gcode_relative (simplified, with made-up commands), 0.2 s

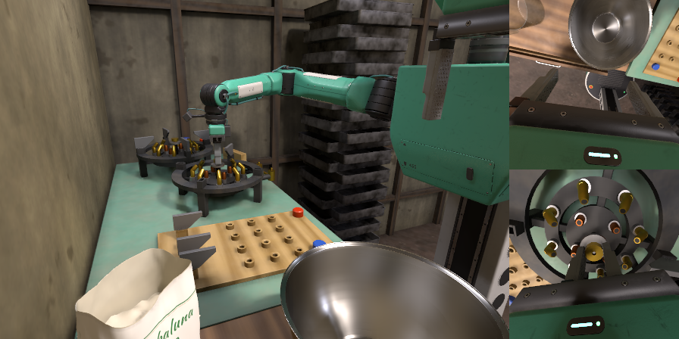R 569 -463 140, 0 0 -100, -25 -97 0, 27. L 507 277 378, 0 0 -100, 0 -100 0, 110. Base. Camera 828 445 420, -38 -87 -32, -92 40 0

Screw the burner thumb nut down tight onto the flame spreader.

T1 G91 G1 X0.0 Y0.0 Z0.0 A0.1 B0.2 C-24.1 S0.0
